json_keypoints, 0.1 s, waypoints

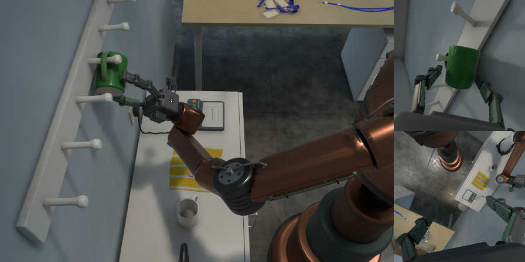R 508 48 1621, 0 0 -100, 0 100 0, 138. L 638 563 1399, 40 60 70, 61 39 -69, 98. Camera 15 833 2076, 44 -39 -81, -68 -73 -2
{"right": {"points": [508.5, 48.3, 1741.4, 508.5, -30.7, 1621.4, 508.5, 127.3, 1621.3]}, "left": {"points": [589.7, 491.0, 1315.6, 673.6, 585.9, 1358.4, 601.7, 539.5, 1439.6]}}

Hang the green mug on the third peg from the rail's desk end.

{"right": {"points": [508.2, 48.0, 1741.5, 508.3, -31.0, 1621.5, 508.2, 127.0, 1621.5]}, "left": {"points": [545.9, 425.9, 1241.8, 630.4, 520.7, 1283.8, 559.0, 474.7, 1365.6]}}
